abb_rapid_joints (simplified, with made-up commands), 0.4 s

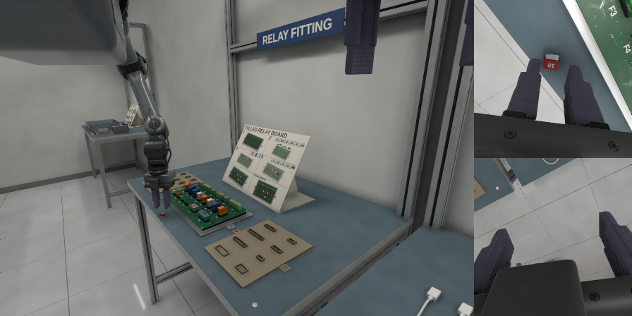R joints -8 131 7 137 -56 24 150, 329 -360 462, 0 0 -100, 0 -100 0, 94. L joints 19 74 -94 113 -21 -36 -13, 122 362 36, -2 -1 -100, 89 -46 -2, 28. Torso joints 619. Base. Camera 115 -525 443, 31 91 -28, 94 -34 -4
T_ROB_R: MoveAbsJ [-8.2,131.2,6.6,136.6,-55.9,24.0,149.6], v10, fine, tool0;
T_ROB_R: g_MoveTo 94.0;
T_ROB_L: MoveAbsJ [19.0,74.2,-93.6,113.2,-20.9,-36.2,-13.4], v10, fine, tool0;
T_ROB_L: g_MoveTo 27.8;
Set_torso [619.0];
Set_base [0.0,0.0,0.0];

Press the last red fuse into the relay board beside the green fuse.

T_ROB_R: MoveAbsJ [-8.3,131.2,6.6,136.6,-55.8,24.0,149.6], v10, fine, tool0;
T_ROB_L: MoveAbsJ [17.7,73.5,-94.2,112.8,-17.8,-37.4,-13.4], v20, fine, tool0;
Set_base [0.1,-0.1,0.0];
